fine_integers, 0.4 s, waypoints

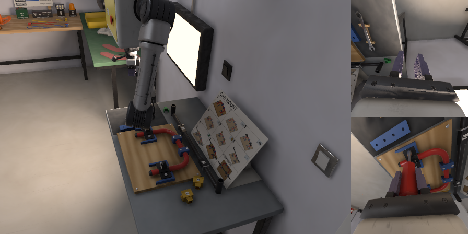R 52 -25 189, 1 0 -100, 97 -24 1, 29. L 62 321 207, 0 -1 -100, 26 96 -1, 28. Base. Camera -266 -1189 993, 31 75 -58, 94 -35 6
5249,-2465,18936,24718,19306,47,2902,6169,32098,20693,-4159,-31118,85,2770,0,0,0

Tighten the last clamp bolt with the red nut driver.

5246,-2287,19049,30843,6122,40,0,6198,32103,20685,-4163,-31131,84,2770,1,-13,0
